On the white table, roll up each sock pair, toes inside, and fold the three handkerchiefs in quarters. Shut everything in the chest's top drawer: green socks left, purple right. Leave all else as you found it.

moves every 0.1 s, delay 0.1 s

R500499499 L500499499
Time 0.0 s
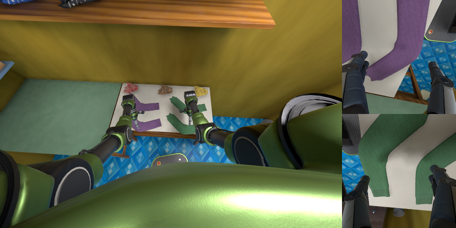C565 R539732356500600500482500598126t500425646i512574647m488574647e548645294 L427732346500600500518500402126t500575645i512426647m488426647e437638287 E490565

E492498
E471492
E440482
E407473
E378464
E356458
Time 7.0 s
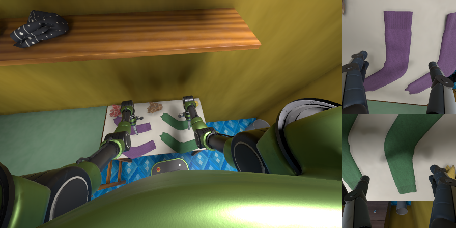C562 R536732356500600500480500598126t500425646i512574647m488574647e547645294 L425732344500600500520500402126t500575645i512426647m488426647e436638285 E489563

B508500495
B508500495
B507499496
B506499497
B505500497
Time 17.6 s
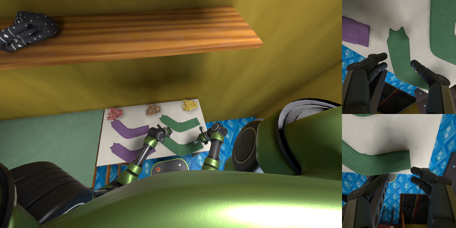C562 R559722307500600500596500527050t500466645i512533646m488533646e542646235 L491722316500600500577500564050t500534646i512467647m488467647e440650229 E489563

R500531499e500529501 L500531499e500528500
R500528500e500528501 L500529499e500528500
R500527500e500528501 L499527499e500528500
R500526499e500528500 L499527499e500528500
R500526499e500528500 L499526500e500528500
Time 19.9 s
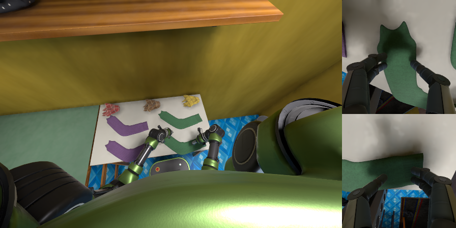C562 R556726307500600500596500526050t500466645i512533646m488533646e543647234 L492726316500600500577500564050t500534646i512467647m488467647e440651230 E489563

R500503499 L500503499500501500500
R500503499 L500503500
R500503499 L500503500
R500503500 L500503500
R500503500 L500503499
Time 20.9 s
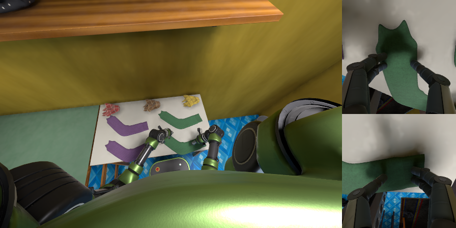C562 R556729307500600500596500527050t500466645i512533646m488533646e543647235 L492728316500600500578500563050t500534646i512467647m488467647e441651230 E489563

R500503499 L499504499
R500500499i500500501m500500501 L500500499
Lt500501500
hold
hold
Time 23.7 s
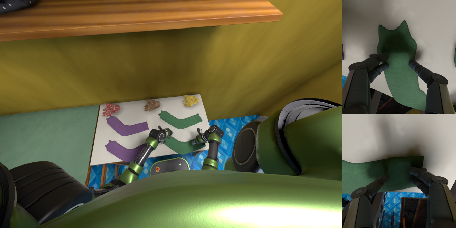C562 R555728307500600500596500527037t500473646i512526647m488527647e543647234 L492728316500600500578500563039t500528646i512471647m488473647e441651231 E489563

R496502498t500507499i500494499m500494499 Lt500495500m500505500
R496503498t500507499i500494500m500494500 L500503500t500495500i500506500m500505500
R496502498t500507499i500494500m500494500 Lt500495500i500506500m500505500
R497502498t500506500i500495500m500495500 L500502500t500494500m500505500
R496502498t500506500i500494500m500494500 Lt500494500i500506500m500505500
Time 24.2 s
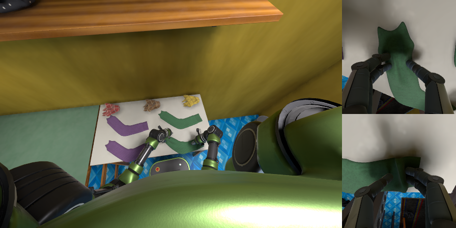C562 R554728306500600500596500527024t500480646i512520647m488522647e543647233 L492728316500600500578500563029t500523646i512475647m488479647e441651231 E489563

R496502498t500505500i500494500m500494500 Lt500494500i500506500m500505500
R496502498t500506500i500494500m500494500 Lt500494500i500506500m500505500
R496503498t500506500i500494500m500494500 Lt500494500i500506500m500505500
R496503498t500506500i500494500m500494500 Lt500494499i500506499m500505500
R496502498t500507499i500494499m500494499 L499503499t500493499i500507499m500505500
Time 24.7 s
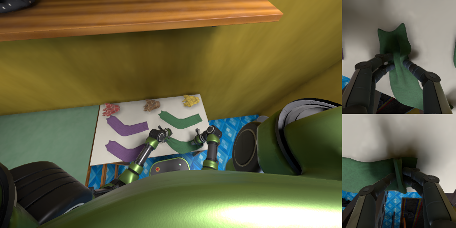C562 R552728306500600500596500527011t500486646i512514647m488515647e544647232 L492728316500600500578500563015t500516646i512481647m488486647e441651231 E489563

Rt500507499i500493499m500494499 Lt500494500m500505500
R497502499t500506500i500494500m500494500 Lt500495500i500505500m500506500
R497502498t500506500i500495500m500495500 Lt500494500i500505500m500506500
Rt500500499i500494500m500495500 Lt500500499i500505500m500506499
Ri500493499m500493499 L500502498i500506499m500504499
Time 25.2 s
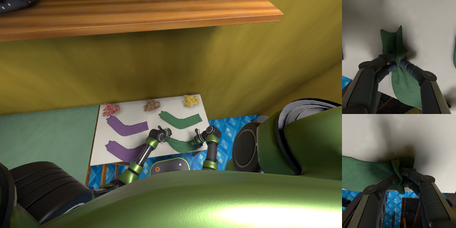C562 R551728305500600500596500526000t500492646i512509648m488509647e544647231 L492728316500600500578500563005t500511646i512487647m488490647e441651230 E489563

Ri500498499m500493499 Li500506499m500501499
Ri500499499m500493499 Li500506500
Rt500502499i500497499m500498499
Rt500511495i500489496m500491496 Lt500498499i500502499m500502499
Rt500520490i500483492m500485492 Lt500489496i500509496m500509497
Rt500524487i500480490m500481490 Lt500481490i500515492m500515493
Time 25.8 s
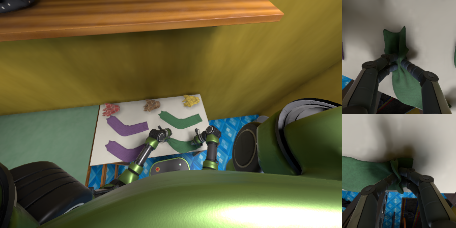C562 R551728305500600500596500526000t500491645i512505647m488505647e544647231 L492728316500600500578500563002t500511645i512491646m488493646e441651230 E489563

L500501499t500478488i500518492m500517492
Li500517492
hold
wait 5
R499499497 L500494500
R499496498 L500490500
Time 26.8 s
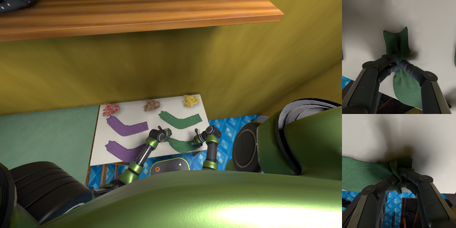C562 R551728305500600500596500526000t500491645i512505647m488504646e544646231 L492728315500600500578500563000t500508644i512493645m488495645e441651230 E489563

Ri500481490 L500489500
R499497498
hold
hold
hold
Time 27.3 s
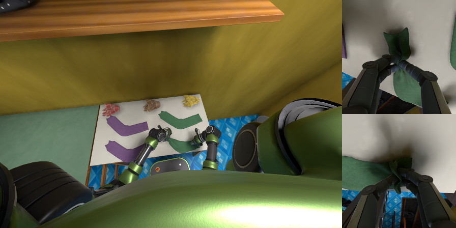C562 R551728305500600500596500526000t500491645i512505647m488504646e545646231 L492726316500600500578500563000t500508643i512493645m488495645e441651229 E489563

hold
hold
hold
L501499498
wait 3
R500495500 L500494501
R500490503 L500489505501499500500
R500482510500499500500 L500482510
R500476517 L500476516
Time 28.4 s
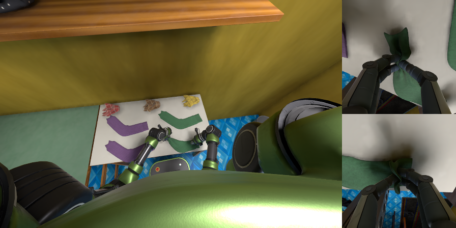C562 R551725307500600500596500527000t500491645i512505647m488504646e545647232 L492723318500600500577500564000t500508643i512493645m488495645e441651230 E489563

R500473525 L500474522500499500500
R500473530 L500474528
R500475534500499500500 L499477531500499500500
R500477536 L499479533500499500500
R500479537500499500500 L499482534500499500500
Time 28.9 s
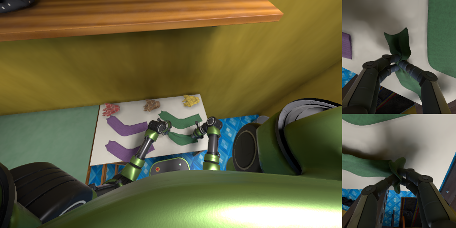C562 R551715319500600500596500528000t500491645i512505647m488504646e548649240 L492714328500600500576500565000t500508643i512493645m488495645e445652238 E489563

R500481537500499500500 L499484535500498500500
R500484538 L499486536
R499486539500499500500 L499487537
R499489539500499500500 L498490537
R499491537 L499492536
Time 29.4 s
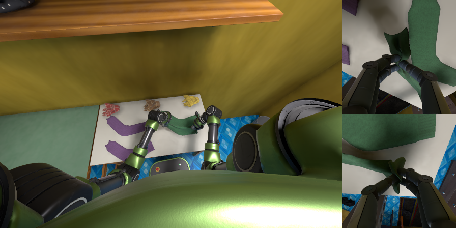C562 R551708336500600499596500529000t500491645i512505647m488504646e552651255 L491708345500600500575500566000t500508643i512493645m488495645e449651250 E489563

R499494531 L498495530501499500500
R499496524 L499497522
R499498514 L499498513
hold
hold
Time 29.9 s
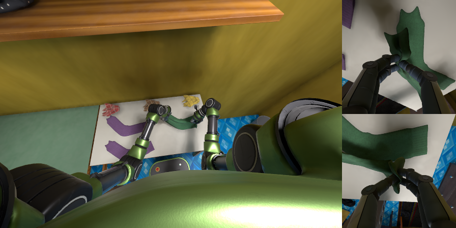C562 R550707344500600500596500529000t500491645i512505647m488504646e554652263 L491707352500600501575499567000t500508643i512493645m488495645e451649257 E489563

hold
R500499499500499500500
hold
hold
hold
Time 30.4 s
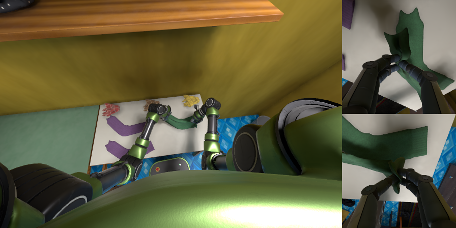C562 R550707344500600499595500530000t500491645i512505647m488504646e554652264 L491707352500600501575499567000t500508643i512493645m488495645e451649258 E489563

hold
hold
L499500499
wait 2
R500502501 L499502500
R500505503 L499505502499500500500
R499509507 L499509505
R499512510501500500500 L500512509
